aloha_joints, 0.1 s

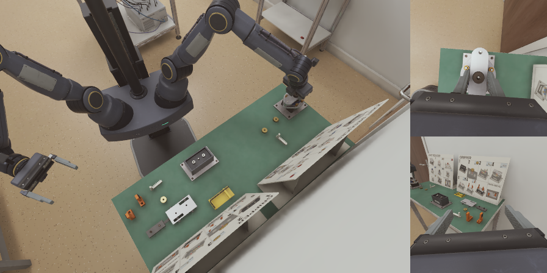R joints 36 4 -13 116 68 79 40, 406 -313 213, 68 71 -20, 73 -67 11, 110. L joints 22 24 -26 80 -28 55 -109, 373 629 93, -8 37 -93, 98 21 0, 37. Torso joints 472. Base. Camera 777 53 890, -43 15 -89, 41 91 -4
[0.378, 0.411, -0.457, 1.402, -0.483, 0.954, -1.904, 0.34, 0.637, 0.072, -0.225, 2.025, 1.191, 1.372, 0.706, 1.00, 0.472, 0.000, 0.000, 0.000]

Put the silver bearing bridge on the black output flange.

[0.379, 0.413, -0.457, 1.405, -0.483, 0.948, -1.901, 0.47, 0.636, 0.072, -0.224, 2.024, 1.192, 1.371, 0.706, 1.00, 0.472, 0.000, 0.000, 0.000]
